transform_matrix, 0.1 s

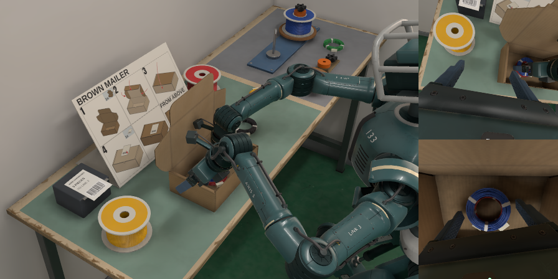R 552 65 33, 21 0 -98, 0 -100 0, 109. L 531 279 197, 57 -20 -80, -29 -96 3, 95. Base. Camera 177 1188 1121, 25 -73 -63, -94 -33 1
right matrix: 0.978 -0.001 0.210 0.552 -0.001 -1.000 0.001 0.065 0.210 -0.001 -0.978 0.033; gripper: 0.109
left matrix: 0.768 -0.287 0.572 0.531 -0.210 -0.957 -0.198 0.279 0.605 0.032 -0.796 0.197; gripper: 0.095
base: 0.000 0.000 0.000

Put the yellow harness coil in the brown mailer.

right matrix: 0.977 -0.001 0.212 0.552 -0.001 -1.000 0.001 0.065 0.212 -0.001 -0.977 0.041
left matrix: 0.768 -0.287 0.572 0.531 -0.211 -0.957 -0.198 0.279 0.605 0.032 -0.796 0.197
